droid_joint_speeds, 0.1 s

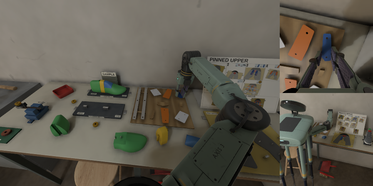R joints 62 100 -87 68 -82 96 4, 781 -294 32, 0 0 -100, 4 -100 0, 27. Torso joints 569. Base. Camera 241 -4 490, 77 -3 -63, -4 -100 0

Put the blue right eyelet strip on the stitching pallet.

[-0.01, 0.15, 0.09, -0.09, 0.09, 0.15, -0.06, 0.89, 0.000, 0.000, 0.000, 0.00]
